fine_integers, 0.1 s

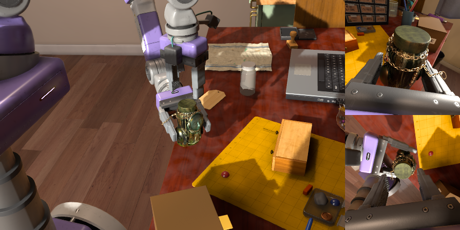R 464 177 948, 0 0 -100, 94 -35 0, 58. L 471 169 838, 59 -76 -28, -79 -62 -1, 77. Camera 693 -513 1362, -30 78 -55, 95 31 -8
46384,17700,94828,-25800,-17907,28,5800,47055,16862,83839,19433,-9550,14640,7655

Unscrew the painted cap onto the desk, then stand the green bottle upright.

46432,17611,94228,-25798,-17911,21,5800,47053,16858,83856,19430,-9550,14643,6674
